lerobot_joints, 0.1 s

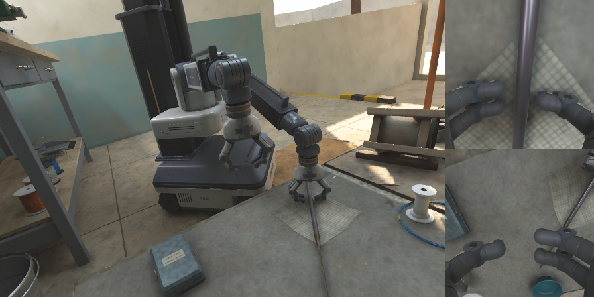R joints 54 92 25 0 -93 -84, 311 -529 238, 0 0 -100, 86 51 0, 29, tips 0 -23 130, 12 22 131, -12 22 130. L joints -51 72 269 0 -72 -124, 461 -336 1, -1 0 -100, 100 10 -1, 31, tips 0 25 129, 12 -23 130, -12 -24 131. Torso joints 144. Camera 468 -1070 537, -34 86 -38, 94 30 -17
{"right_j1.pos": 53.9, "right_j2.pos": 92.5, "right_j3.pos": 24.7, "right_j4.pos": -0.1, "right_j5.pos": -92.6, "right_j6.pos": -84.4, "right_grip.pos": 23, "right_thumb_x.pos": 0.0, "right_thumb_y.pos": -23.4, "right_thumb_z.pos": 129.7, "right_index_x.pos": 11.5, "right_index_y.pos": 22.4, "right_index_z.pos": 130.6, "right_middle_x.pos": -11.5, "right_middle_y.pos": 22.1, "right_middle_z.pos": 130.4, "left_j1.pos": -50.8, "left_j2.pos": 71.6, "left_j3.pos": 268.8, "left_j4.pos": 0.2, "left_j5.pos": -72.0, "left_j6.pos": -123.7, "left_grip.pos": 25, "left_thumb_x.pos": 0.0, "left_thumb_y.pos": 25.0, "left_thumb_z.pos": 129.4, "left_index_x.pos": 11.5, "left_index_y.pos": -23.4, "left_index_z.pos": 130.5, "left_middle_x.pos": -11.5, "left_middle_y.pos": -23.6, "left_middle_z.pos": 130.7, "t1.pos": 143.9}

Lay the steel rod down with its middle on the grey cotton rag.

{"right_j1.pos": 53.9, "right_j2.pos": 92.5, "right_j3.pos": 24.6, "right_j4.pos": -0.1, "right_j5.pos": -92.6, "right_j6.pos": -84.4, "right_grip.pos": 23, "right_thumb_x.pos": 0.0, "right_thumb_y.pos": -23.7, "right_thumb_z.pos": 129.5, "right_index_x.pos": 11.5, "right_index_y.pos": 22.5, "right_index_z.pos": 130.5, "right_middle_x.pos": -11.5, "right_middle_y.pos": 22.7, "right_middle_z.pos": 130.3, "left_j1.pos": -50.8, "left_j2.pos": 71.8, "left_j3.pos": 266.7, "left_j4.pos": 0.2, "left_j5.pos": -72.2, "left_j6.pos": -123.7, "left_grip.pos": 24, "left_thumb_x.pos": 0.0, "left_thumb_y.pos": 24.7, "left_thumb_z.pos": 129.7, "left_index_x.pos": 11.5, "left_index_y.pos": -23.3, "left_index_z.pos": 130.5, "left_middle_x.pos": -11.5, "left_middle_y.pos": -23.6, "left_middle_z.pos": 130.8, "t1.pos": 143.9}
